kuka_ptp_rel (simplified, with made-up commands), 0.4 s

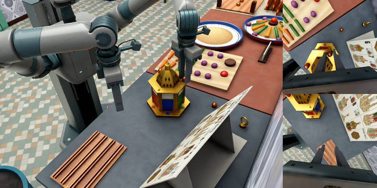R joints 138 31 -120 85 -51 93 -11, 603 -220 241, 0 0 -100, 82 -58 0, 42. L joints 130 18 -124 80 -49 81 121, 650 113 152, 0 0 -100, 96 -29 0, 28. Torso joints 487. Base. Camera 1076 -572 794, -53 52 -67, 75 66 -8

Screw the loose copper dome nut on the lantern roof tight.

R: PTP_REL {A1 0.01, A2 -0.02, A3 0.01, A4 -0.08, A5 0.02, A6 0.06, A7 -0.04}
L: PTP_REL {A1 -4.26, A2 2.36, A3 8.02, A4 0.10, A5 -5.89, A6 4.32, A7 -44.21}
L: GRIP(15.6)
